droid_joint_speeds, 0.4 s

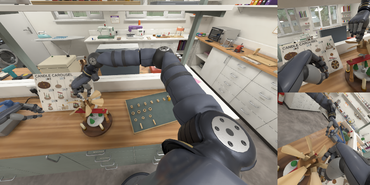R joints 100 36 -102 84 118 -47 -33, 603 -72 260, 8 6 -100, 31 95 8, 12, tips 15 28 125, 15 66 126, 7 43 73, -10 41 64, -21 38 58. L joints 64 32 -54 51 123 -61 -42, 685 153 211, -9 -62 -78, -69 60 -40, 5, tips 15 -37 125, 21 -57 126, 4 -57 126, -12 -57 122, -28 -60 109. Torso joints 783. Base. Head -41 43. Camera 113 -54 639, 55 -48 -68, -66 -75 0

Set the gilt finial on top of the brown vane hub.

[0.22, 0.56, -0.15, 0.48, -0.13, 0.02, 0.30, 0.69, 0.000, -0.007, 0.000, 0.000, 0.010, 0.000, 0.000, 0.000, 0.000, 0.000, 0.000, 0.003, -0.001, 0.000, 0.002, 0.01, -0.01, 0.00, -0.02, 0.00, -0.01, 0.00, 0.95, 0.000, 0.000, 0.000, 0.000, 0.000, 0.000, 0.000, 0.000, 0.000, 0.000, 0.000, 0.000, 0.000, 0.000, 0.000, -0.004, 0.000, 0.000, 0.000, 0.00, 0.00]
